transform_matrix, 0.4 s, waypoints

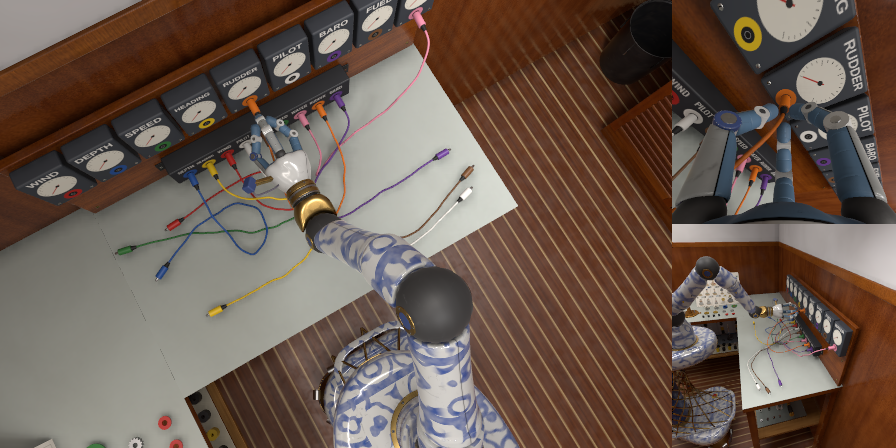R 732 -5 1075, 100 0 -9, 5 -86 52, 16, tips 0 -17 146, 14 7 146, -14 8 146. Base. Camera 342 50 2018, 16 -9 -98, -50 -87 0
matrix: 0.076 0.046 0.996 0.732 0.518 -0.855 0.000 -0.005 0.852 0.516 -0.088 1.075; gripper: 0.016; thumb: 0.000 -0.017 0.146; index: 0.014 0.007 0.146; middle: -0.014 0.008 0.146
base: 0.000 0.000 0.000

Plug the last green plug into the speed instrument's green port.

matrix: 0.062 0.069 0.996 0.709 0.520 -0.854 0.026 0.002 0.852 0.516 -0.089 1.091; thumb: 0.000 -0.016 0.146; middle: -0.015 0.008 0.146
